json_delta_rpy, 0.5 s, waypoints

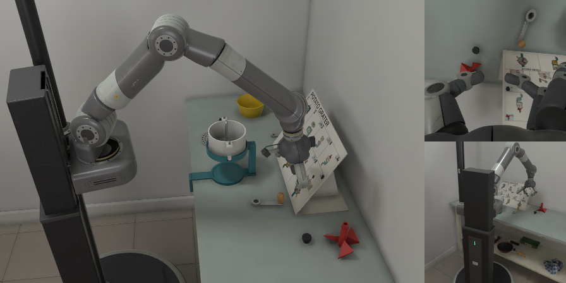R 654 -227 209, 14 -2 -99, 15 99 0, 39, tips 0 -34 159, 30 125 157, 0 29 160, -30 125 157. Base. Camera 109 -1257 1212, 20 78 -60, 96 -27 -3

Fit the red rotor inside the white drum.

{"arm": {"position": {"x": 108.9, "y": -135.6, "z": -62.9}, "rotation": {"roll": -0.3, "pitch": -3.6, "yaw": 26.2}, "grip": 0.24, "thumb": {"thumb_x": 0.0, "thumb_y": 3.3, "thumb_z": -1.3}, "index": {"index_x": 0.0, "index_y": 0.0, "index_z": -1.0}, "middle": {"middle_x": 0.0, "middle_y": 0.4, "middle_z": -0.3}, "ring": {"ring_x": 0.0, "ring_y": -0.1, "ring_z": 0.0}}, "base": {"forward": -0.1, "left": 0.0, "turn_left": 0.0}}
